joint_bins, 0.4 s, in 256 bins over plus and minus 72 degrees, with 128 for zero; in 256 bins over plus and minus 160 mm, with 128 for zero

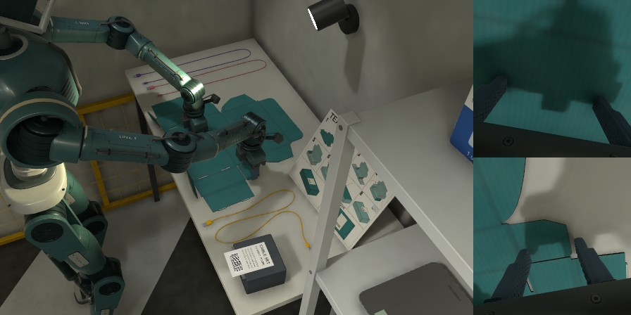R joints 69 15 -91 40 85 -68 23, 593 -161 845, 1 8 -100, 4 -100 -8, 56. L joints 69 12 -100 68 75 -69 62, 489 43 835, 1 0 -100, 2 -100 0, 110. Torso joints 492. Base. Camera 124 -1141 2072, 27 62 -73, 92 -40 0

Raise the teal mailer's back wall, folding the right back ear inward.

126 123 129 119 128 130 123 130 128 128 128 128 128 128 128 255 128 128 128 128
